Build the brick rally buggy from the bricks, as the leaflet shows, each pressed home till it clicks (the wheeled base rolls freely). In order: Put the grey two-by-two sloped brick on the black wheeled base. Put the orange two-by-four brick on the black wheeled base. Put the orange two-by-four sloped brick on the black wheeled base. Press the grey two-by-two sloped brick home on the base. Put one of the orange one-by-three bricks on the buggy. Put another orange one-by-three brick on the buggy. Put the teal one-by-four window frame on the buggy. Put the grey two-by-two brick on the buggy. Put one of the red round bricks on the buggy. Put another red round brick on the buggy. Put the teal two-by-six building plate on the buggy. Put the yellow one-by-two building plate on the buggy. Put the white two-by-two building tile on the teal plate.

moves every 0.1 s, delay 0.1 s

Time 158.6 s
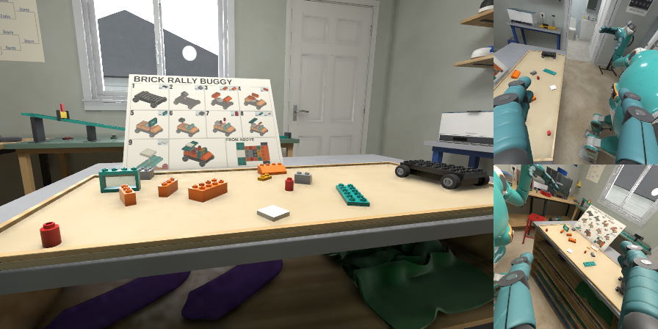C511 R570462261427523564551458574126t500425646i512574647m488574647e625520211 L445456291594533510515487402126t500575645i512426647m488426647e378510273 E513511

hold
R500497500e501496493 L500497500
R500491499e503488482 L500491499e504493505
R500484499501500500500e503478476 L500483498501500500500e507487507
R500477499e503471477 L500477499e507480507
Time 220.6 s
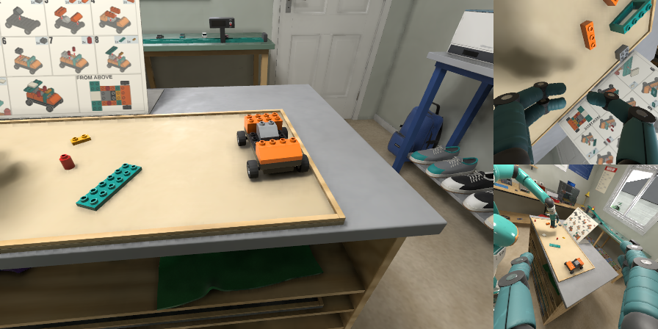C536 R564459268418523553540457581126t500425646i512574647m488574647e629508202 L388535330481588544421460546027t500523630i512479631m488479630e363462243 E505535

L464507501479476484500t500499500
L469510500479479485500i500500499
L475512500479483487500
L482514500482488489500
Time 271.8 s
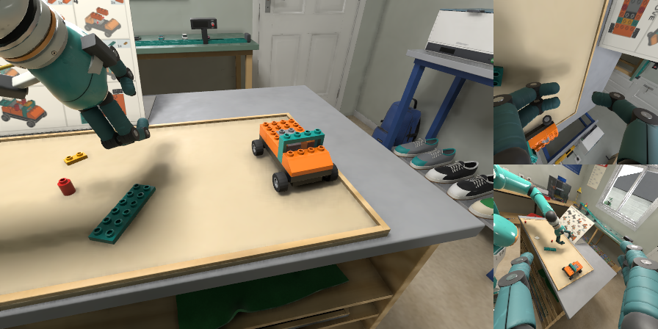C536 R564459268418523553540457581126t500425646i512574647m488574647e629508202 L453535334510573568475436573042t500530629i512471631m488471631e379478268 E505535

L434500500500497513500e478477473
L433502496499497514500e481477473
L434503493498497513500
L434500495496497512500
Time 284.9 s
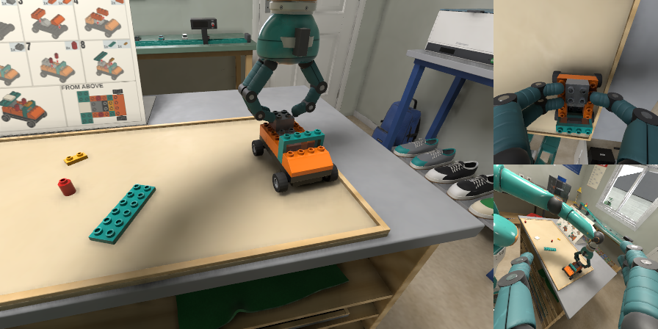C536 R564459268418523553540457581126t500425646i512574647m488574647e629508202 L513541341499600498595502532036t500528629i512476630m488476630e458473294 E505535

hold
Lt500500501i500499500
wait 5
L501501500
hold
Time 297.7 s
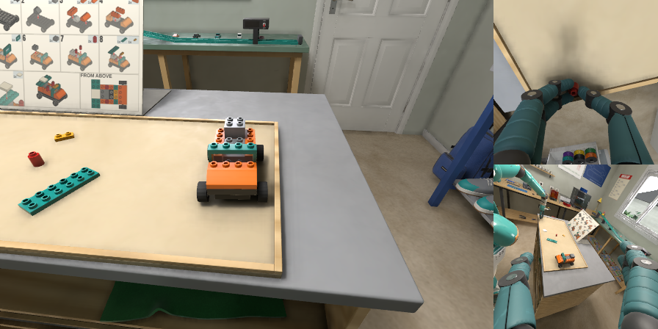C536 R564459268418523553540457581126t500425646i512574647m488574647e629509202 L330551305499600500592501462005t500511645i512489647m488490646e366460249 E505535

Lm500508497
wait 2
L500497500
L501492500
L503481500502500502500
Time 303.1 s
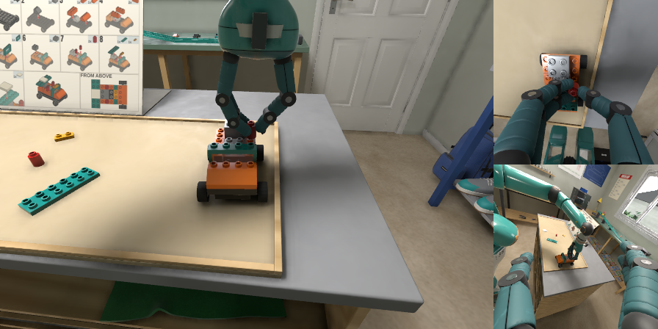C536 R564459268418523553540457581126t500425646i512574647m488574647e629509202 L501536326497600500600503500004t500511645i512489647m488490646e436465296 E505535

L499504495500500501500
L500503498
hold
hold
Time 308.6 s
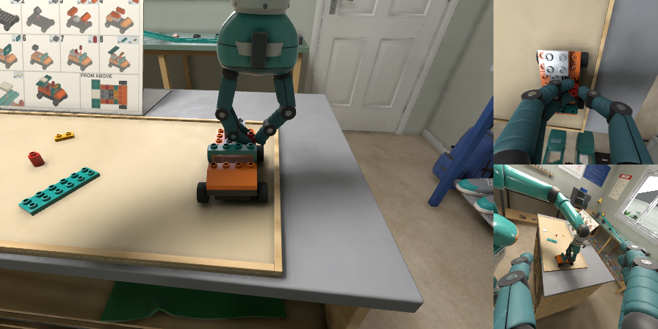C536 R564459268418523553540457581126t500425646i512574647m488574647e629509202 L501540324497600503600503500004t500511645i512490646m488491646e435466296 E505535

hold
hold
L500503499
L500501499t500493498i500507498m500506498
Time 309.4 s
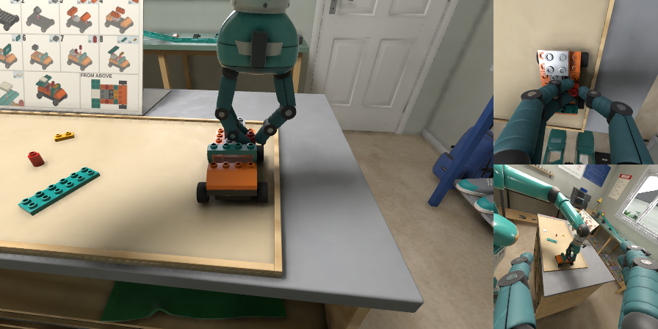C536 R564459268418523553540458581126t500425646i512574647m488574647e629509202 L501540324497600503600503500006t500512645i512489646m488490646e435466296 E505535

Lt500504500i500496500m500496500
Lt500505500i500494500m500493500
Li500495500m500493500
Li500497500m500496500
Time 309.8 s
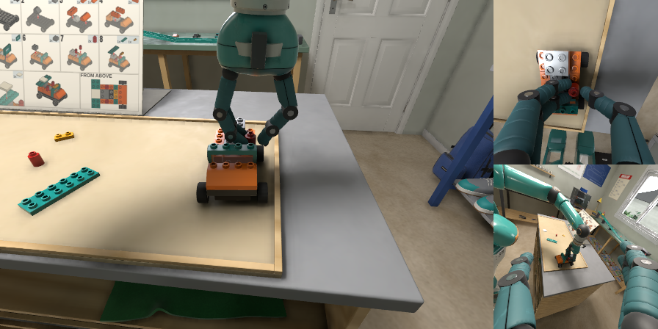C536 R564459268418523553540457581126t500425646i512574647m488574647e629509202 L501540324497600503600503500014t500516645i512485646m488486646e435466296 E505535

hold
hold
hold
L498493500501500499500
L495486500505499498500
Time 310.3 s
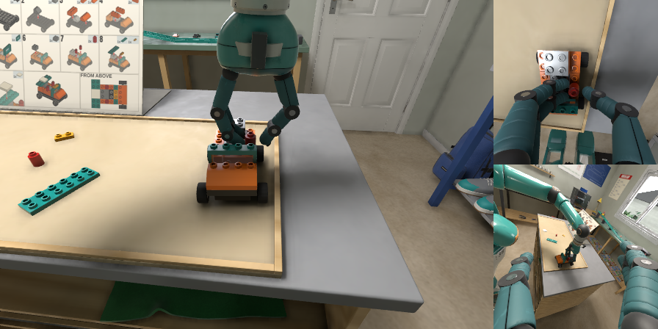C536 R564459268418523553540457581126t500425646i512574647m488574647e629509202 L501540324497600503600503500020t500519645i512482646m488482646e435466296 E505535

L487485501514500493500
L479488500523501488500t500504500i500497500m500497500
L470491499529501486500t500505500i500495500m500495500
L464494499531501487500
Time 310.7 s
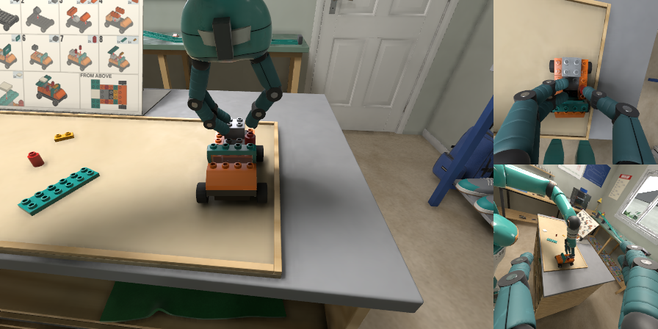C536 R564459268418523553540457581126t500425646i512574647m488574647e629509202 L494534325509595529600491499023t500520645i512481646m488481646e421461294 E505535

L457497505529500491500
L452497514525499496500
L447498518517499502500
L443500517508498507500e466491476
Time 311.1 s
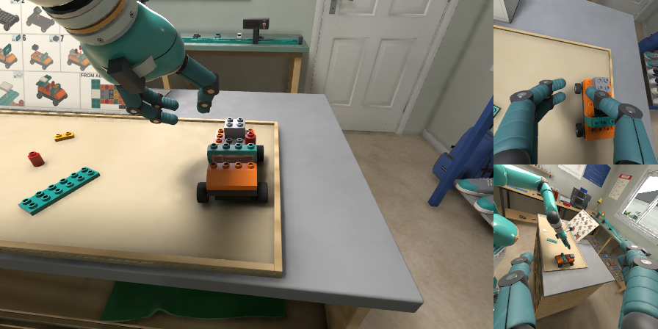C536 R564459268418523553540457581126t500425646i512574647m488574647e629509202 L474532329517575564598483494029t500524645i512477646m488477646e397464284 E505535

L441500514503497510500e471485477
L439500511502497510500e473486475
L438502504499497510500e473486472
L439503496494497510500e476484471
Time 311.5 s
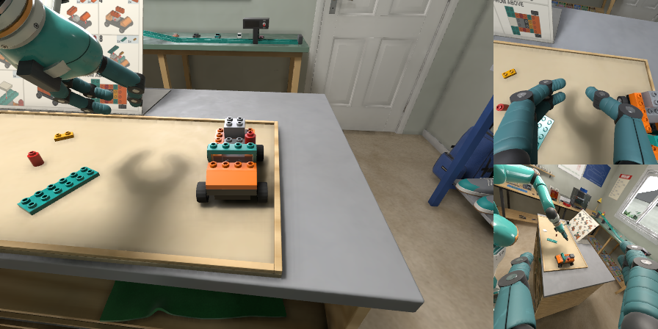C536 R564459268418523553540458581126t500425646i512574647m488574647e629508202 L447532334504573568600497497030t500524645i512477646m488477646e383459273 E505535

L443505491485497509500e481481474
L450506489477498507500e490480482
L460506493472499503500
L468506501470500500500e503496503
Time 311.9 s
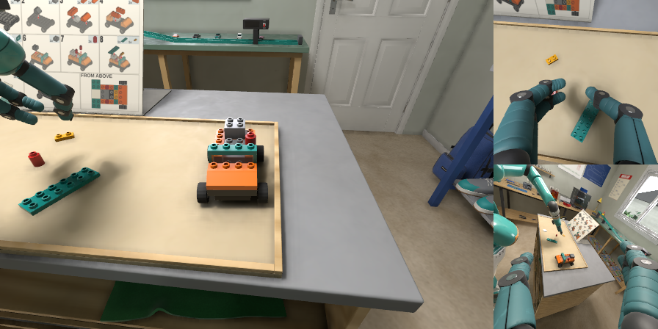C536 R564459268418523553540457581126t500425646i512574647m488574647e629509202 L424534329494588547600507500030t500524645i512477646m488477646e375451262 E505535

L475510504470500498500e508507513
L481514503471500496500
L488516502478501496500
L495518501488501498500
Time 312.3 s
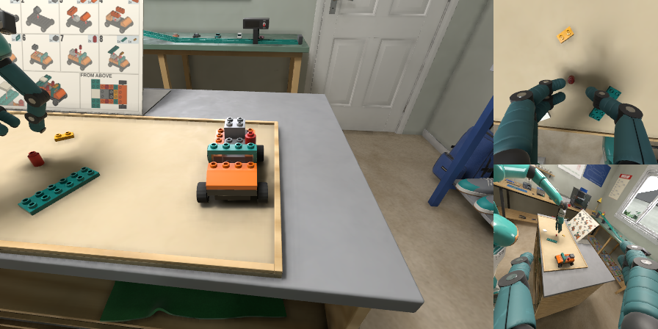C536 R564459268418523553540458581126t500425646i512574647m488574647e629509202 L414539330499600507600501498030t500524645i512477646m488477646e378452266 E505535

L498516500495500499500
L499510500
L500505500
hold
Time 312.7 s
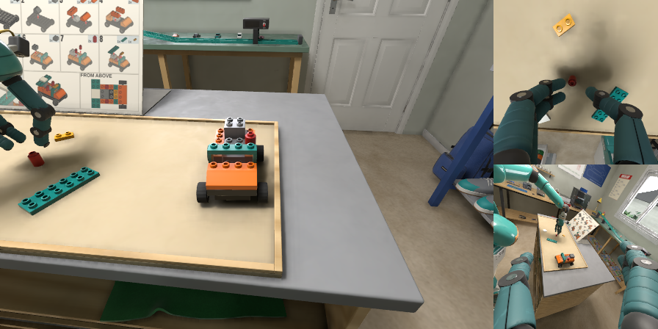C536 R564459268418523553540457581126t500425646i512574647m488574647e629509202 L413545330501600500600499497030t500524645i512477646m488477646e380456270 E505535

hold
hold
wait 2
L499506501
L498512501
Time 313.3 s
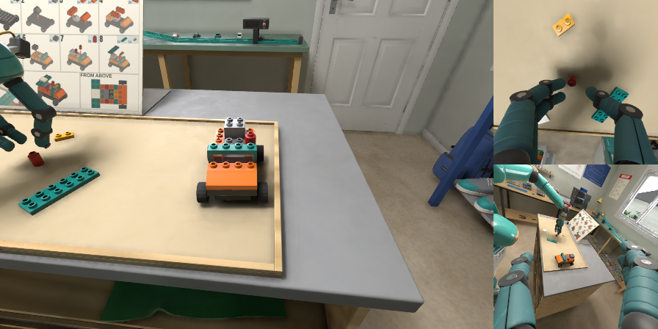C536 R564459268418523553540457581126t500425646i512574647m488574647e629509202 L413545330500600500600500497030t500524645i512477646m488477646e381457270 E505535

L498515501500501501500
L499514500
L500510500500500500500
L500506500
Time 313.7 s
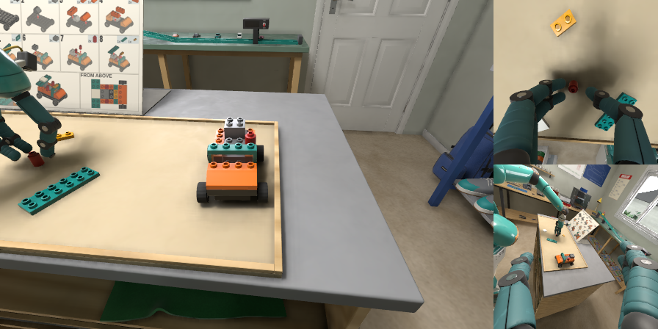C536 R564459268418523553540458581126t500425646i512574647m488574647e629509202 L412550330499600500600501496030t500524645i512477646m488477646e381459271 E505535

hold
hold
Lt500497500i500504500m500503500
Li500505500m500504500
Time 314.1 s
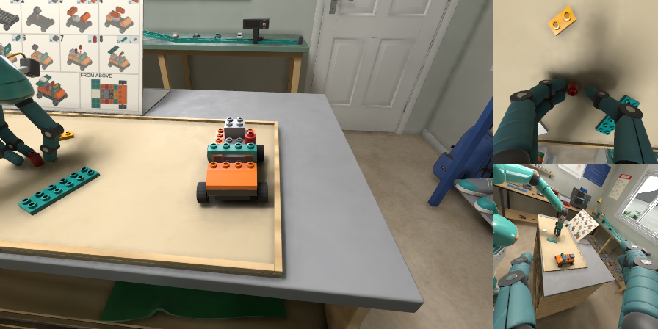C536 R564459268418523553540457581126t500425646i512574647m488574647e629509202 L412552330500600500600500497029t500524645i512477646m488477646e382460272 E505535

Lt500496500
Lt500497500i500505500m500504500
Lt500497500i500505500m500504500
Lt500497500i500505500m500504500
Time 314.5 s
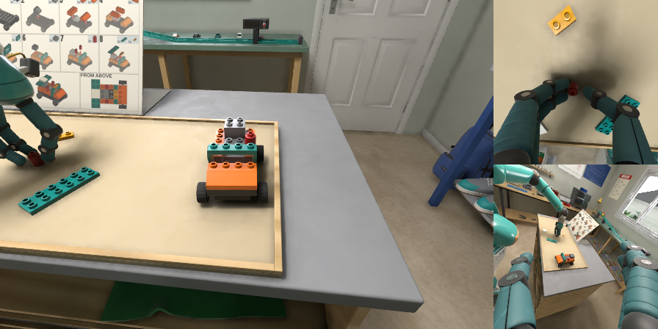C536 R564459268418523553540457581126t500425646i512574647m488574647e629509202 L412552330500600500600500497020t500519645i512483647m488481646e382460272 E505535

Lt500497500i500505500m500504500
Lt500497500i500505500m500504500
Lt500497500i500505500m500504500
Lt500497501i500505500m500504500
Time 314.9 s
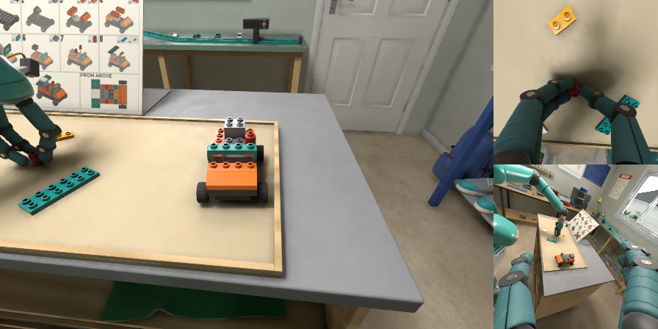C536 R564459268418523553540457581126t500425646i512574647m488574647e629509202 L412552330500600500600500497011t500516645i512489647m488486646e382460272 E505535

Lt500497501i500505500m500504500
Lt500501500i500505500m500505500
Lt500497498i500502498m500502499
Lt500492496i500505497m500504498
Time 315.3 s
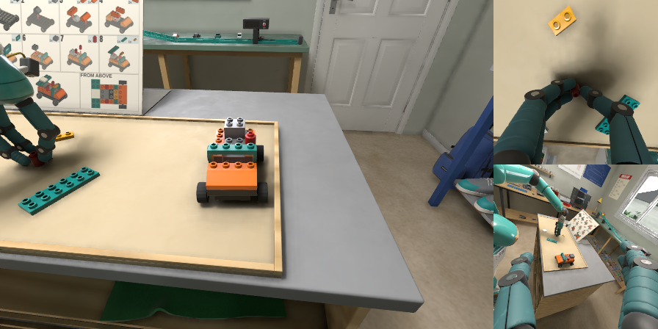C536 R564459268418523553540457581126t500425646i512574647m488574647e629509202 L412552330500600500600500497008t500515646i512492647m488489647e382460272 E505535

L500501500t500487495i500507496m500506497
Lm500508496
Lm500509496
Lm500511495
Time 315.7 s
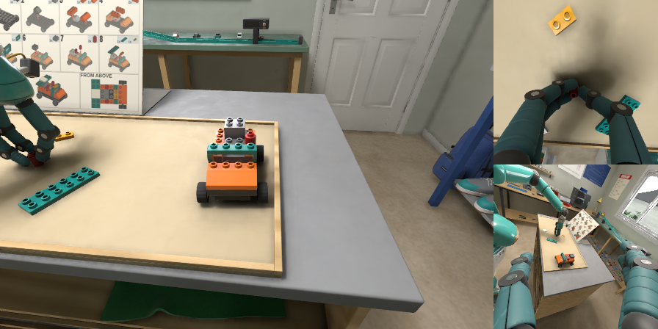C536 R564459268418523553540458581126t500425646i512574647m488574647e629509202 L412552330500600500600500497003t500511644i512495645m488488646e382460272 E505535

hold
Li500504499
hold
L500499500
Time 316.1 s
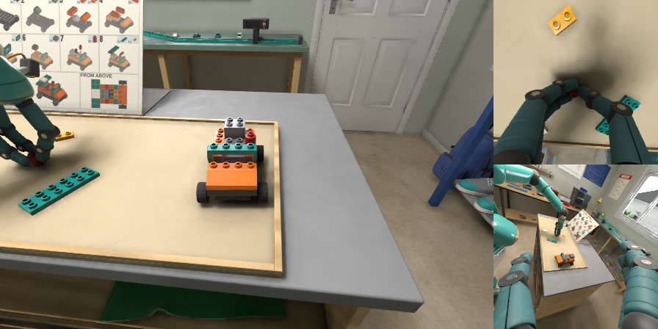C536 R564459268418523553540457581126t500425646i512574647m488574647e629509202 L412552330500600500600500497003t500511644i512495645m488488646e382460272 E505535

L500497500
L500492500
L502483500503500501500
L504475499507499501500
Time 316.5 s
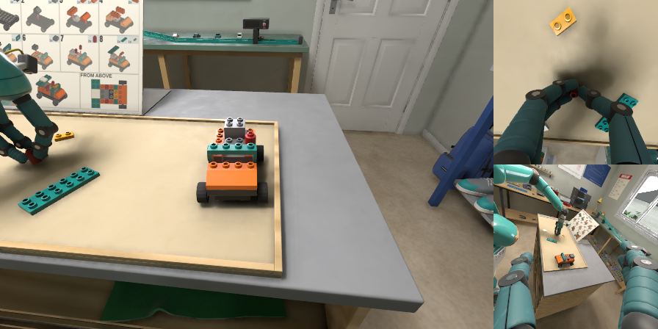C536 R564459268418523553540458581126t500425646i512574647m488574647e629509202 L412550330499600500600501497003t500511644i512495646m488488646e381460271 E505535

L509475498512500502500
L514480498516500503500
L520486497518500502500
L523490497519500501500
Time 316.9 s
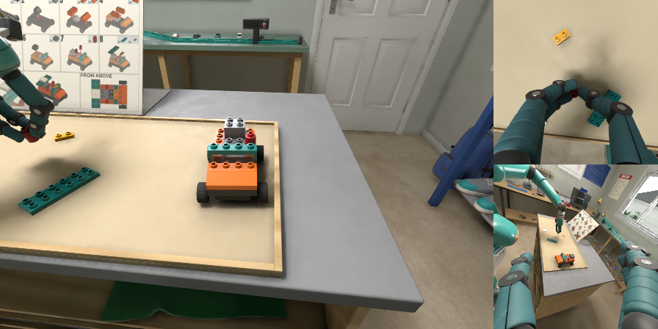C536 R564459268418523553540457581126t500425646i512574647m488574647e629509202 L417540330496598520600505498003t500511644i512495646m488488646e377453266 E505535

L527492496519500500500
L531493496519500498500e501501501
L537494497519500496500
L543495499518501495500
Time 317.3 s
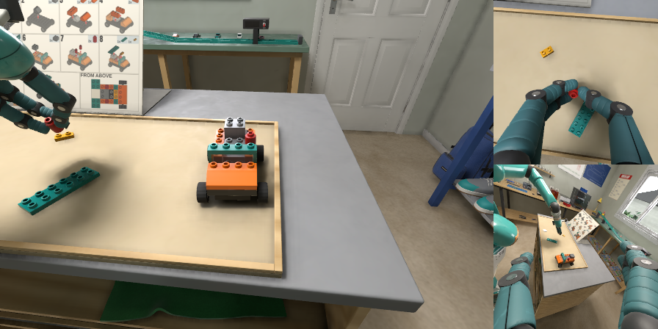C536 R564459268418523553540458581126t500425646i512574647m488574647e629509202 L429536329496588547600505499003t500511644i512495646m488488646e376453264 E505535

L549497503513501493500
L555497505508502490500
L556498497501503490500e523511524
L555499488495503491500i500503499m500512495e526505524
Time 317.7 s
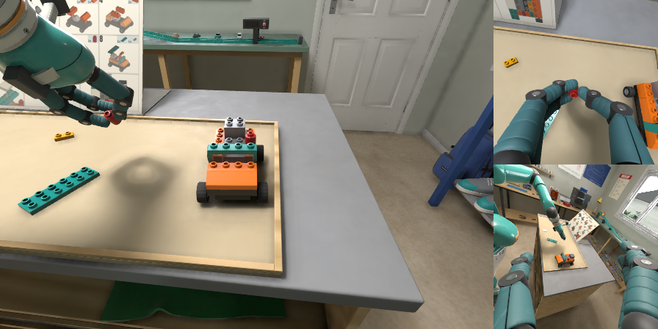C536 R564459268418523553540458581126t500425646i512574647m488574647e629508202 L452535330507579560600494497003t500511644i512495646m488488646e382459272 E505535

L549499488489502494500
L542499493484501497500
L535500497481501500500
L530500499481501502500
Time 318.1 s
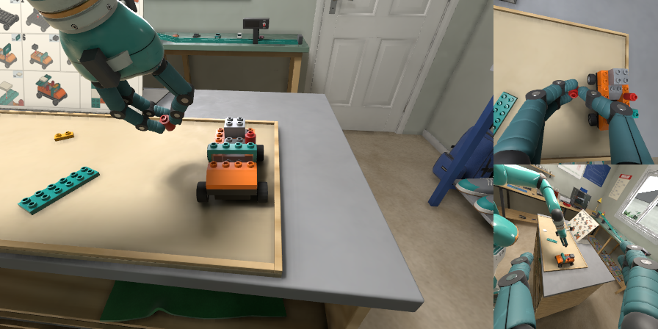C536 R564459268418523553540457581126t500425646i512574647m488574647e629508202 L472535326514588545599486497003t500511644i512495646m488488646e394460282 E505535

L525500500481501504500
L522501500481501505500
L519501500481500506500
L516501500482500506500
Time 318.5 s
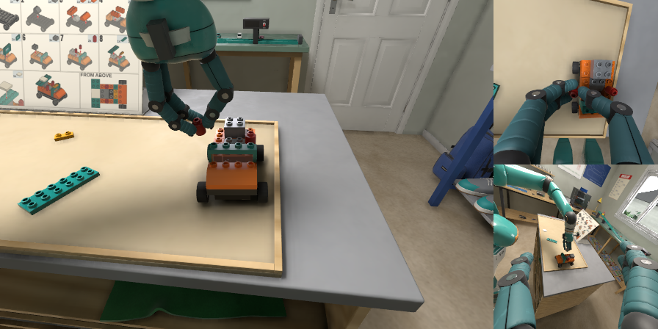C536 R564459268418523553540457581126t500425646i512574647m488574647e629508202 L483535325509598517600491499003t500511644i512495646m488488646e409459290 E505535

L512502500485500506500
L509503501487500506500
L506502501490500505500
L504502500493500503500
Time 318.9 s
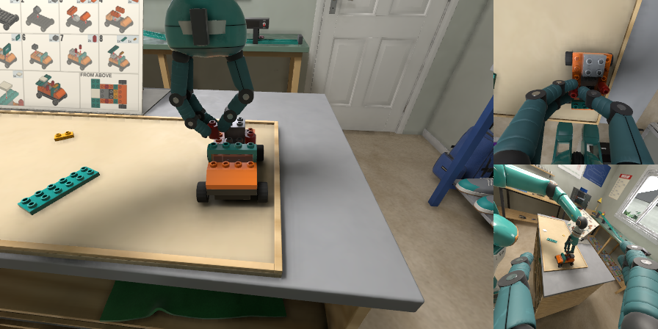C536 R564459268418523553540457581126t500425646i512574647m488574647e629508202 L488536325501600495600499500003t500511644i512495646m488488646e422461294 E505535

L502503500
L500504500499500501500
L500502500
hold
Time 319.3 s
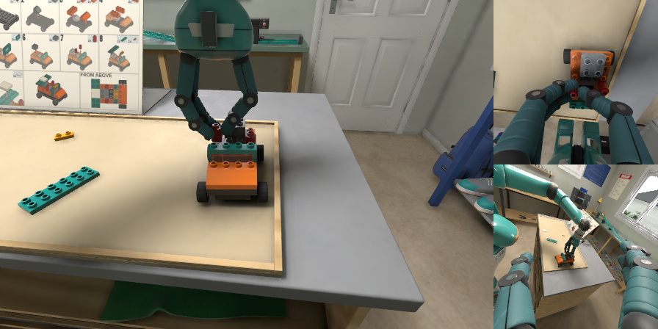C536 R564459268418523553540457581126t500425646i512574647m488574647e629508202 L489537325499599490600501500003t500511644i512495646m488488646e426462295 E505535

hold
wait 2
L500502499502500500500t500492497m500513494
L501504499504500501500
L501503499
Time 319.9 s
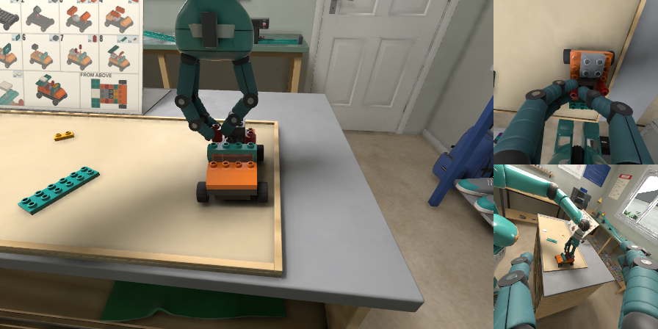C536 R564459268418523553540457581126t500425646i512574647m488574647e629508202 L489537325498600492600502500003t500512644i512495646m488488646e426462295 E505535

Lt500495498i500499500m500510496
hold
hold
hold
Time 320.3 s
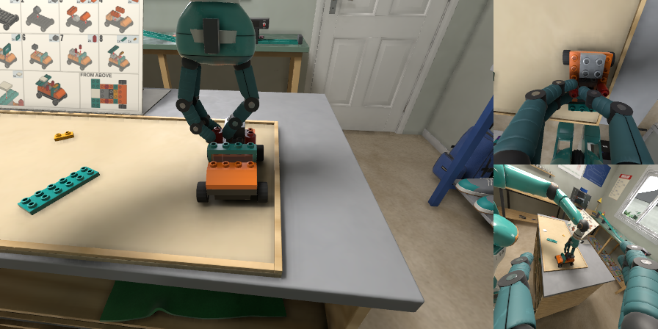C536 R564459268418523553540457581126t500425646i512574647m488574647e629508202 L489538325498600494600502500004t500512645i512494646m488488646e426462295 E505535

L499501499501500498500
L498502499502500496500
L499502499
L500502500
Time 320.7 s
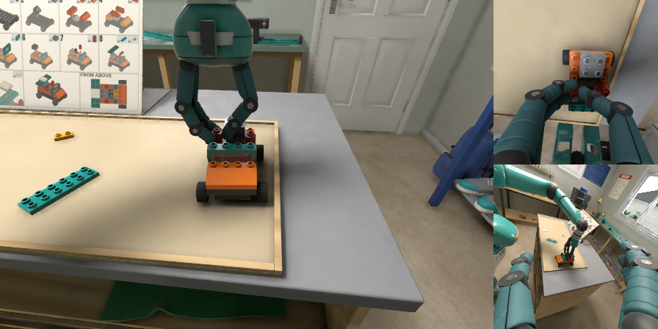C536 R564459268418523553540458581126t500425646i512574647m488574647e629508202 L489538324501600495600499500004t500512645i512494646m488488646e424463295 E505535

L500502500
L498501500
L499501500
L500502500
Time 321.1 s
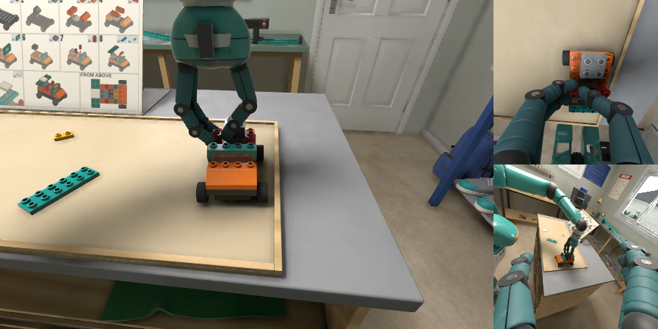C536 R564459268418523553540458581126t500425646i512574647m488574647e629508202 L488539324501600496600499500004t500512645i512494646m488488646e423463295 E505535

hold
Lt500493497i500501500
Lt500492497m500511495
Lt500491497i500502500m500512495
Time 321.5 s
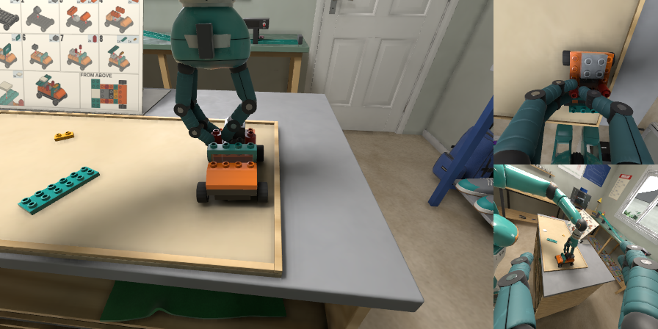C536 R564459268418523553540457581126t500425646i512574647m488574647e629508202 L489539324501600496600499500003t500512645i512495645m488489646e424463295 E505535

L500501500
hold
Lt500491496
L500503500
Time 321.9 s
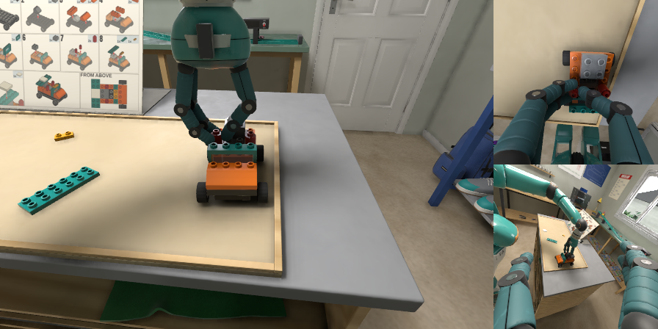C536 R564459268418523553540458581126t500425646i512574647m488574647e629508202 L489539324501600496600499500003t500512645i512495646m488489646e424463295 E505535

L500504500
L500504500
L500503500
L500503500
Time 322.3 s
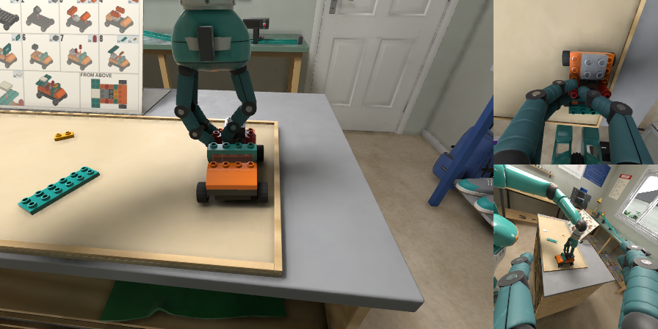C536 R564459268418523553540458581126t500425646i512574647m488574647e629508202 L489539325501600496600499500003t500511645i512495646m488489646e424463295 E505535

L500504500
L500505500
hold
L499505499500500500500
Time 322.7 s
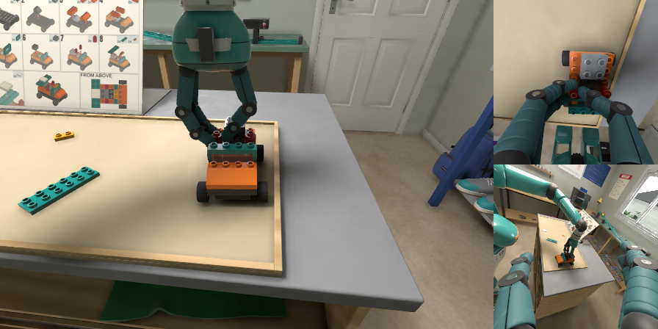C536 R564459268418523553540457581126t500425646i512574647m488574647e629508202 L489540325501600496600499500003t500511644i512495646m488489646e424464295 E505535

hold
hold
hold
L500502500
